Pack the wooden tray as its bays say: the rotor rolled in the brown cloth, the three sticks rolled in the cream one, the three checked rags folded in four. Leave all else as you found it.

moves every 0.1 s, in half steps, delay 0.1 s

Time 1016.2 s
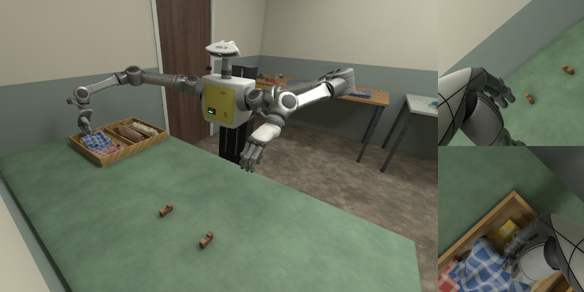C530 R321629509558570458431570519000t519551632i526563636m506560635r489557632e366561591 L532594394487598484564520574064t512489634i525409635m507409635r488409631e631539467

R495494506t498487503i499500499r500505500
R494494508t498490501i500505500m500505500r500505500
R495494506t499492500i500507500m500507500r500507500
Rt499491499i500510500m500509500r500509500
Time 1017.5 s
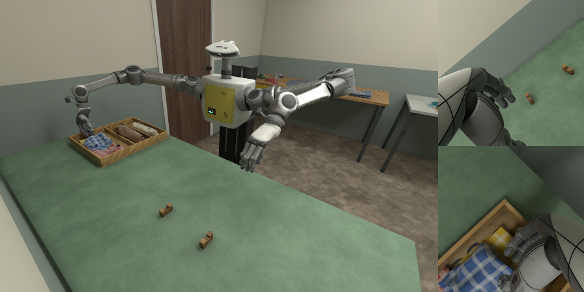C530 R317628512555574461429566525030t515528634i525574635m507574635r489574632e366560590 L532594394487598484564520574064t512489634i525409635m507409635r488409631e631539467

R496480505511504509500
R502476501511504509500
R504472498513504510500
R503466500514506511500
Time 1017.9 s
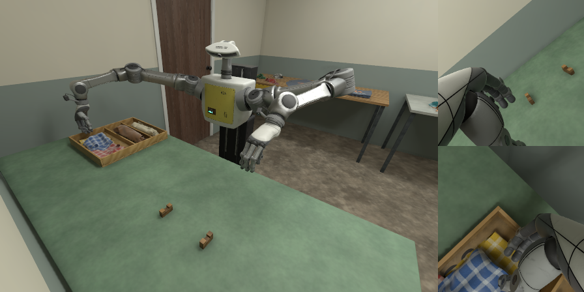C530 R315624513549580465426559532030t515528634i525574635m507574635r489574632e367556589 L532594394487598484564520574064t512489634i525409635m507409635r488409631e631539467

R504462498513506510500
R507458498514504508500e507468478
R507458498514504508500
R504470498508502506500
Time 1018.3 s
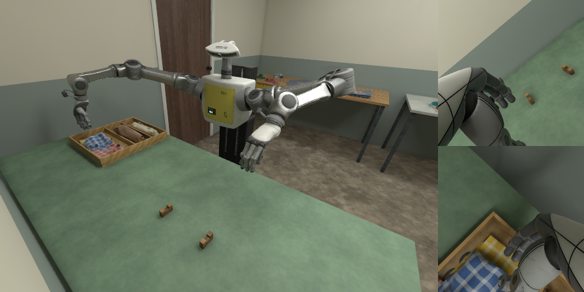C530 R316617513541586472423550540030t515528634i525574635m507574635r489574632e368550587 L532594394487598484564520574064t512489634i525409635m507409635r488409631e631539467

R502488501
hold
hold
R523480490503502500500t500499500i500501500m500502500r500501500
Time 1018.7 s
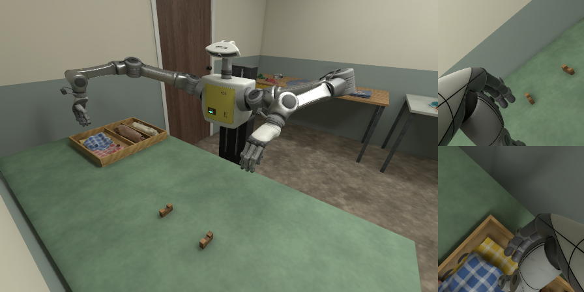C530 R316613513539589474422546543030t515528634i525574635m507574635r489574632e368548585 L532594394487598484564520574064t512489634i525409635m507409635r488409631e631539467

R547460478504506501500
R558452471504506501500t499495500i500504500m500504500r500505500
R556456473504506501500t500498500i500501500m500501500r500502500
R558464471504504501500t499496500i500504500m500503500r500504500
